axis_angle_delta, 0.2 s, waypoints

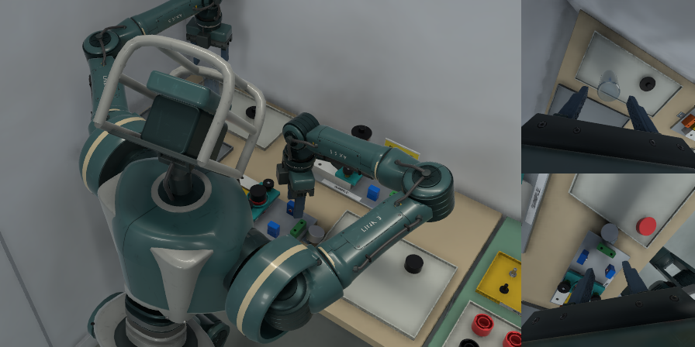R 332 3 109, -6 -4 -100, -56 -83 6, 50. L 504 482 153, 0 2 -100, 43 -90 -2, 70. Base. Camera -390 -606 1192, 49 49 -72, 71 -70 1

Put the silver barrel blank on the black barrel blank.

right position: 2.0 -2.6 -1.8; rotation: -0.04 0.19 -0.98 25.6; gripper: 5.5
left position: 0.0 0.0 0.0
base: 0.0 0.0 0.0
